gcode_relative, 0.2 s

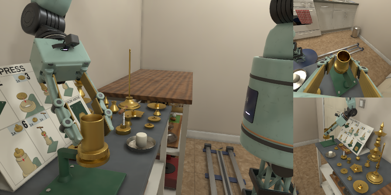R 572 410 150, -60 40 -70, 54 84 1, 65. Camera 361 801 344, 20 -94 -26, -98 -22 3

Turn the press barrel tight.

G91 G1 X-0.6 Y3.2 Z6.0 A-6.1 B-11.5 C17.2 S64.9
